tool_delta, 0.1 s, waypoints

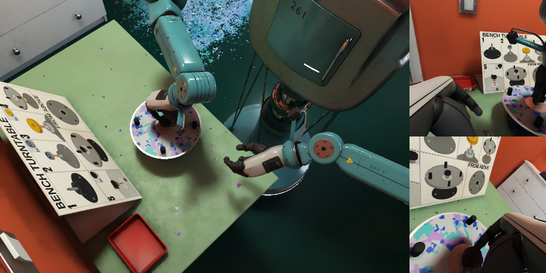R -75 781 401, 9 99 -5, -87 11 48, 18, tips 15 24 124, 16 69 125, 6 45 63. L 106 747 291, -50 71 50, 71 0 70, 17, tips 16 -25 124, 15 -70 126, 7 -44 74. Base. Camera 899, 4 91 41, 100 -4 0

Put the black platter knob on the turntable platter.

R500500502500499499504t501497500i500503500m500500500 L501500501501500499499t500500500i500500500m500500500 B501500500
